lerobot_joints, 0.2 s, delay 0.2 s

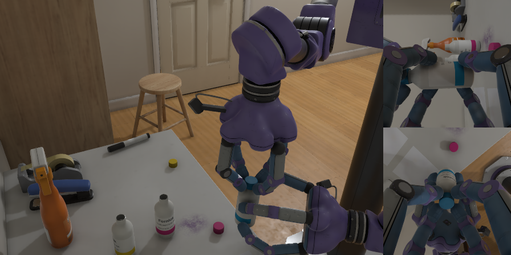R joints 66 -11 45 52 -144 -90, 765 -127 176, 0 0 -100, -91 42 0, 24, tips 0 -22 177, 22 -1 177, -1 22 177, -22 0 177. L joints 37 -11 47 102 -73 -30, 766 -126 104, 34 -94 -3, -67 -22 -71, 54, tips 0 37 178, 36 1 177, -2 -37 178, -38 -1 178. Camera 1252 100 623, -68 -51 -53, -60 80 -1
{"right_j1.pos": 65.6, "right_j2.pos": -11.2, "right_j3.pos": 44.5, "right_j4.pos": 51.5, "right_j5.pos": -143.5, "right_j6.pos": -90.2, "right_grip.pos": 13, "right_thumb_x.pos": 0.0, "right_thumb_y.pos": -21.8, "right_thumb_z.pos": 177.4, "right_index_x.pos": 22.3, "right_index_y.pos": -0.7, "right_index_z.pos": 177.4, "right_middle_x.pos": -0.5, "right_middle_y.pos": 22.3, "right_middle_z.pos": 177.5, "right_ring_x.pos": -21.9, "right_ring_y.pos": -0.4, "right_ring_z.pos": 176.8, "left_j1.pos": 36.9, "left_j2.pos": -11.5, "left_j3.pos": 46.8, "left_j4.pos": 102.1, "left_j5.pos": -72.9, "left_j6.pos": -30.1, "left_grip.pos": 28, "left_thumb_x.pos": 0.0, "left_thumb_y.pos": 36.6, "left_thumb_z.pos": 177.7, "left_index_x.pos": 35.8, "left_index_y.pos": 1.4, "left_index_z.pos": 177.5, "left_middle_x.pos": -1.8, "left_middle_y.pos": -36.9, "left_middle_z.pos": 177.7, "left_ring_x.pos": -38.2, "left_ring_y.pos": -1.4, "left_ring_z.pos": 177.5}

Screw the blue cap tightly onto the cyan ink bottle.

{"right_j1.pos": 65.4, "right_j2.pos": -11.2, "right_j3.pos": 44.9, "right_j4.pos": 51.5, "right_j5.pos": -143.5, "right_j6.pos": -118.4, "right_grip.pos": 13, "right_thumb_x.pos": 0.0, "right_thumb_y.pos": -21.6, "right_thumb_z.pos": 177.3, "right_index_x.pos": 22.5, "right_index_y.pos": -0.8, "right_index_z.pos": 177.4, "right_middle_x.pos": -0.4, "right_middle_y.pos": 22.2, "right_middle_z.pos": 177.4, "right_ring_x.pos": -21.6, "right_ring_y.pos": 0.0, "right_ring_z.pos": 176.6, "left_j1.pos": 36.9, "left_j2.pos": -11.5, "left_j3.pos": 46.8, "left_j4.pos": 102.0, "left_j5.pos": -72.9, "left_j6.pos": -30.0, "left_grip.pos": 20, "left_thumb_x.pos": -2.0, "left_thumb_y.pos": 15.9, "left_thumb_z.pos": 167.9, "left_index_x.pos": 11.7, "left_index_y.pos": -15.3, "left_index_z.pos": 165.4, "left_middle_x.pos": 14.7, "left_middle_y.pos": -9.5, "left_middle_z.pos": 163.5, "left_ring_x.pos": -11.2, "left_ring_y.pos": 15.8, "left_ring_z.pos": 164.4}
